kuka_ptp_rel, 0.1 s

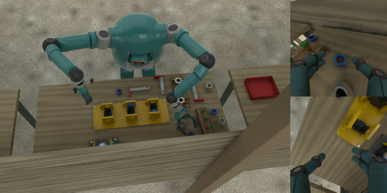R joints 109 99 -74 110 109 -97 3, 420 -370 202, 0 -1 -100, 83 56 -1, 66, tips 0 -42 145, 12 41 147, -12 41 146. L joints 116 54 -114 102 -137 76 20, 643 255 64, 69 43 -58, 41 -89 -18, 66, tips 0 42 145, 12 -41 147, -12 -42 147. Torso joints 438. Base. Camera 1209 -130 1558, -48 8 -87, 12 99 2

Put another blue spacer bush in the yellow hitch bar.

L: PTP_REL {A1 -1.10, A2 -0.60, A3 -0.12, A4 -1.51, A5 -0.72, A6 -0.88, A7 0.09}
